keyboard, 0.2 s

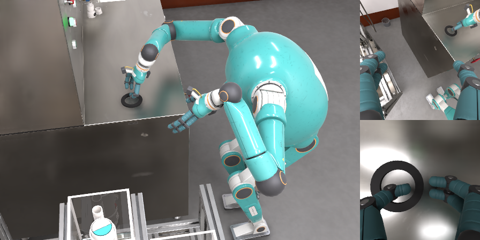R -231 1332 1581, -43 90 0, -26 -12 96, 28, tips 0 -23 130, 12 22 130, -12 22 131. L -1 1090 1177, -64 68 36, 39 -11 91, 120, tips 0 69 146, 12 -68 147, -12 -68 147. Camera 1349, 0 69 72, 100 1 0

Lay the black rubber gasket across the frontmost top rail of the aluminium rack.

R> a1 r24 w6 e1 z18 thumb 0 -7 0 index 0 8 0 middle 0 6 0 L> a7 f12 w13 i1 e2 l2 x19 thumb 0 -4 0 index 0 5 1 middle 0 5 1
